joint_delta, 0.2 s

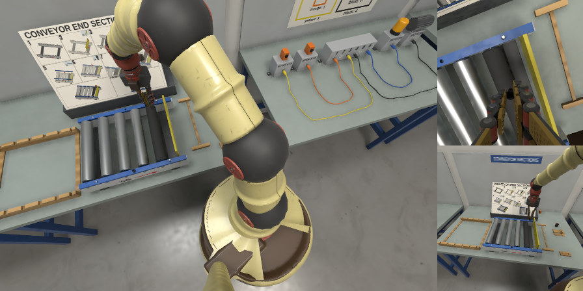R joints -4 18 27 84 -1 52 -137, 639 39 200, -1 -1 -100, -63 -78 1, 10. Torso joints 284. Base. Camera 27 153 905, 34 -28 -90, -62 -78 0

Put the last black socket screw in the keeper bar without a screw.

R473570472420504534394490 B500500500
